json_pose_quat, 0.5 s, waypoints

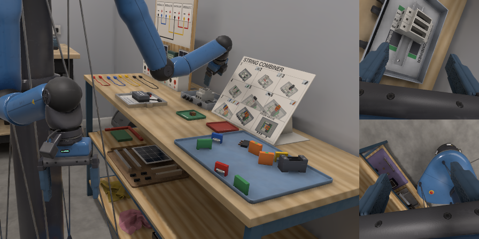R 359 -268 54, 11 -2 -99, -79 -61 -8, 94. L 202 764 146, -36 49 -79, 24 87 43, 90. Base. Camera 888 -737 472, -47 82 -32, 85 52 8
{"right": {"position": [0.359, -0.268, 0.054], "rotation": [0.015, -0.894, 0.443, -0.055], "gripper": 0.094}, "left": {"position": [0.202, 0.764, 0.146], "rotation": [0.210, -0.072, -0.944, -0.245], "gripper": 0.090}, "base": [0.000, 0.000, 0.000]}

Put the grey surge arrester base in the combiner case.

{"left": {"position": [0.309, 0.676, 0.173], "rotation": [-0.049, 0.160, -0.944, -0.285], "gripper": 0.091}}
